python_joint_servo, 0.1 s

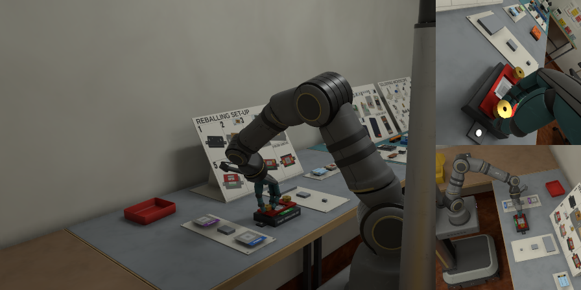R joints -32 22 -38 108 -29 58 106, 451 -113 49, 0 0 -100, -6 -100 0, 23, tips 9 22 104, 15 57 105, 4 56 106. Torso joints 390. Base. Camera -260 732 487, 71 -67 -23, -69 -72 -5
arm.servo_j([-0.558, 0.379, -0.662, 1.883, -0.502, 1.007, 1.843])
arm.gripper.move(0.023)
arm.move_thumb(0.009, 0.022, 0.104)
arm.move_index(0.015, 0.057, 0.105)
arm.move_middle(0.004, 0.056, 0.106)
torso.move(0.390)
base.move(0.000, 0.000, 0.000)

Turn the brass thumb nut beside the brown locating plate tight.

arm.gripper.move(0.034)
arm.move_thumb(0.011, 0.016, 0.104)
arm.move_index(0.016, 0.063, 0.105)
arm.move_middle(0.004, 0.062, 0.105)
